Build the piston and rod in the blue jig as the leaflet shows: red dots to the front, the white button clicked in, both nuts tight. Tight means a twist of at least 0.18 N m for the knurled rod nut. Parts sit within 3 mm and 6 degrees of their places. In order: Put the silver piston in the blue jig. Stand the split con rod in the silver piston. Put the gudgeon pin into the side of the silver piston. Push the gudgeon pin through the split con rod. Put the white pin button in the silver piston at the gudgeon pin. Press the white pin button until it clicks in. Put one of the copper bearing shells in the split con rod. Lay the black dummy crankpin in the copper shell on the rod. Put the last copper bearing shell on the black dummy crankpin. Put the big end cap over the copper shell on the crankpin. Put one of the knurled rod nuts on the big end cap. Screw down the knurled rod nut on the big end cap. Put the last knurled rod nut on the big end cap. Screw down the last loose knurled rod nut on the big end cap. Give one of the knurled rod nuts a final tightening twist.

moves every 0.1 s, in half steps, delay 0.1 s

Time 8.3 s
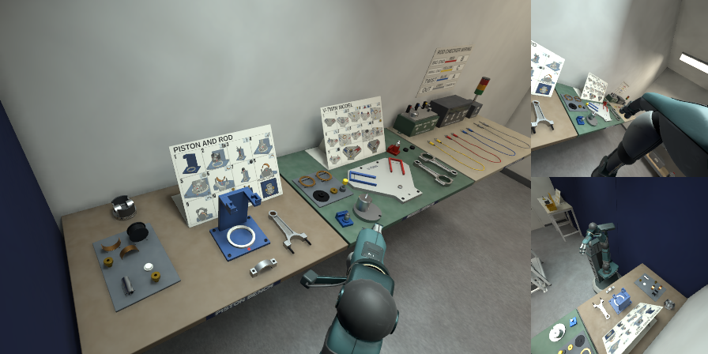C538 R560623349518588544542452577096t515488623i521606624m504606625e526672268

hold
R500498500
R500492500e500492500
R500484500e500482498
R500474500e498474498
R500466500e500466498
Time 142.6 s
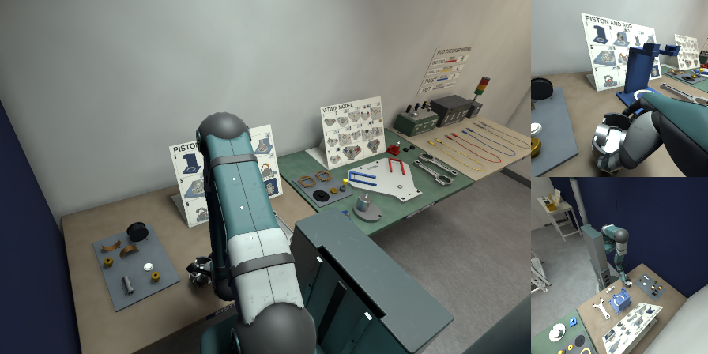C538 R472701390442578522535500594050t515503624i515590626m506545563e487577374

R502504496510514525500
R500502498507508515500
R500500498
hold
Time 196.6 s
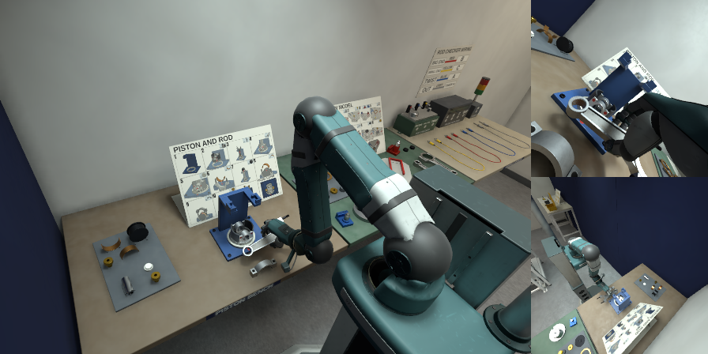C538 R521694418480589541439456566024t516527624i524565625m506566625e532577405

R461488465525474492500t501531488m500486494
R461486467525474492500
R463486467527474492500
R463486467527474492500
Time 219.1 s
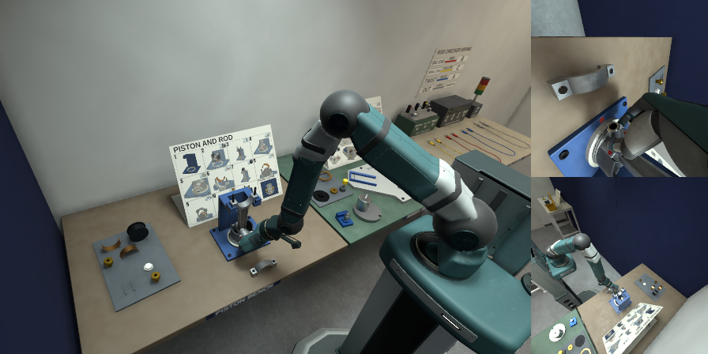C538 R505701421485568572421536450008t515531624i516562625m507545563e547565393

Rt500504499i500496499
Rt500499500i500501500
Rt500497500i500503500
Rt500495500i500505500
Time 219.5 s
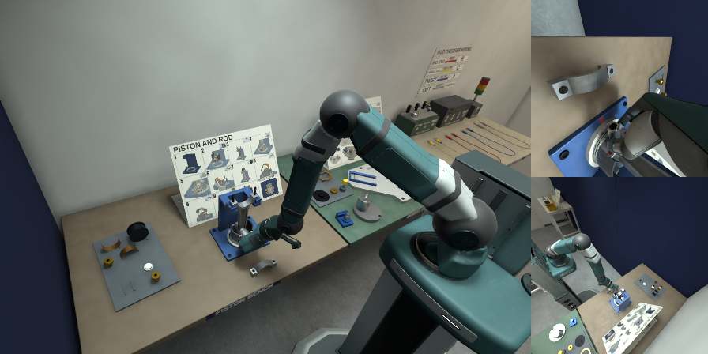C538 R505701422485568572421536450010t515530624i516563626m507545563e547566394

Rt500492500i500509500m500498503
Rt500494500i499509500m500499506
Rt500497500i499505500m500500507
R502500498i499500500m500500506
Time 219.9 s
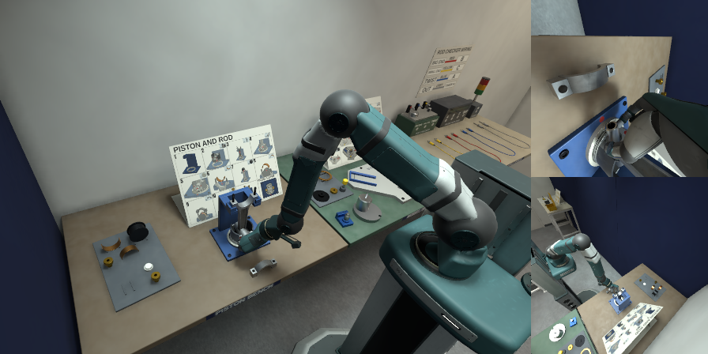C538 R505701422485567572421536450021t515523624i515572625m507544567e547566394

R509500485i500498500m500499505
R518500471498498502500
R527500466501498508500
R530500470507498517500m500500501
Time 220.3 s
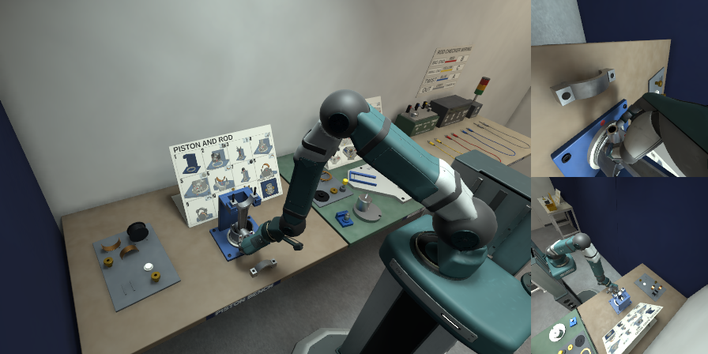C538 R507701418484568572421534450020t515522624i515572625m507543573e546565392

R529502484512498523500
R524502498516498525500
R520502504518498526500
R518502505518498524500
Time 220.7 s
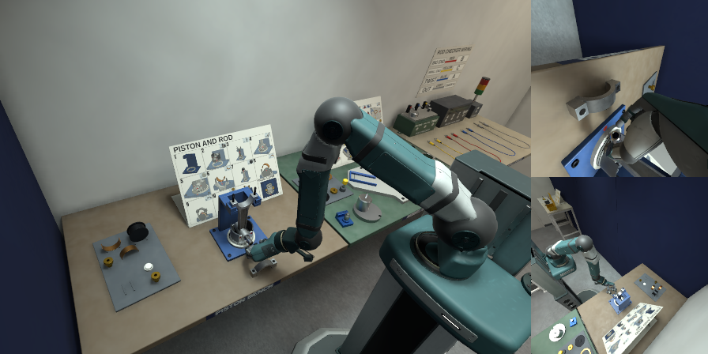C538 R512700415472558577417525451020t515522624i515571625m507543574e543573394

R518502505517498519500
R514502503513498515500
R508502501507500509500
hold
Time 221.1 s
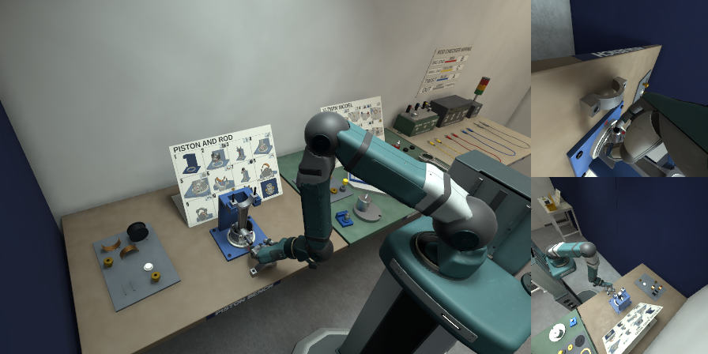C538 R515700416465545582414519452020t515522624i515571625m507543574e541581396

hold
R493498509500502502500
R486496519500504502500
R484498525500504500500
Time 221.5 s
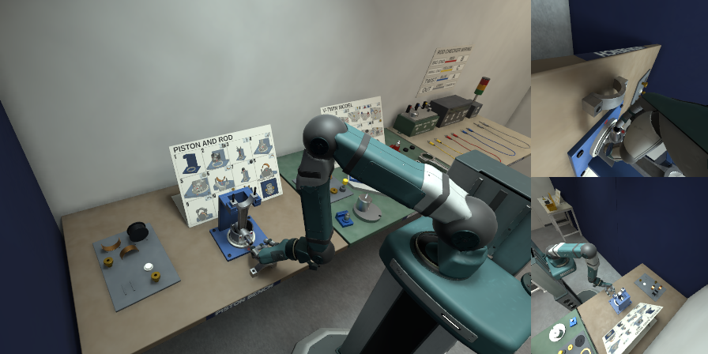C538 R514700417465545582414518453020t515522624i515571625m507543574e541581396

R486498525500504500500
R486498523500504500500
R484500521
R484500521500502500500
